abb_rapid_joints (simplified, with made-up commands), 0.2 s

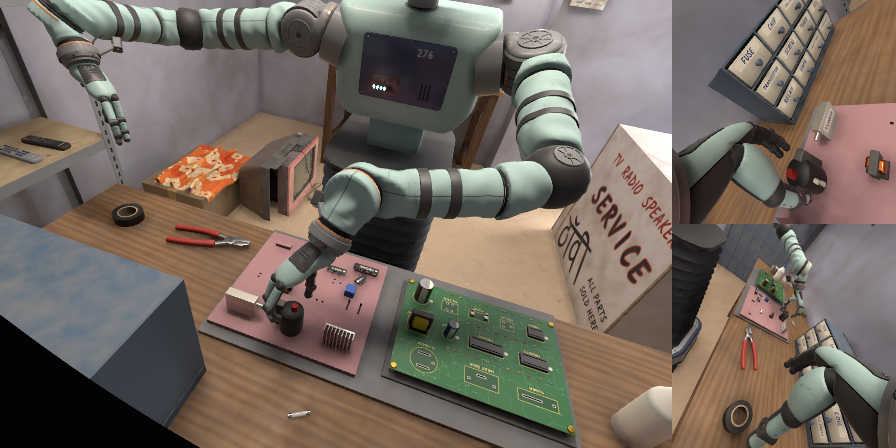R joints 2 80 19 88 144 -102 -31, 399 -500 202, -1 0 -100, 51 86 0, 81, tips 13 -10 103, 18 89 104, 3 90 105. L joints 78 27 -73 82 64 -68 69, 565 -46 84, 0 1 -100, -87 49 0, 51, tips 13 -7 105, 20 -71 106, 5 -71 106. Torso joints 222. Camera 888 86 525, -76 -18 -62, -32 94 11
T_ROB_R: MoveAbsJ [2.0,80.3,18.6,88.2,144.1,-101.7,-30.8], v10, fine, tool0;
T_ROB_R: g_MoveTo 80.6;
T_ROB_R: Set_thumb [12.6,-10.4,103.3];
T_ROB_R: Set_index [17.8,89.0,104.3];
T_ROB_R: Set_middle [3.4,89.6,105.3];
T_ROB_L: MoveAbsJ [78.3,26.7,-72.8,82.4,64.3,-68.0,69.3], v10, fine, tool0;
T_ROB_L: g_MoveTo 51.4;
T_ROB_L: Set_thumb [12.7,-7.1,104.7];
T_ROB_L: Set_index [20.4,-71.0,105.7];
T_ROB_L: Set_middle [5.5,-71.1,105.5];
Set_torso [221.8];

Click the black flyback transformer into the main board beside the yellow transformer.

T_ROB_R: Set_thumb [12.6,-10.3,103.3];
T_ROB_L: MoveAbsJ [77.2,26.0,-73.2,81.3,62.7,-66.7,68.8], v60, fine, tool0;
T_ROB_L: g_MoveTo 51.7;
T_ROB_L: Set_thumb [12.7,-6.8,104.7];
T_ROB_L: Set_index [20.3,-70.8,105.7];
T_ROB_L: Set_middle [5.4,-70.9,105.5];
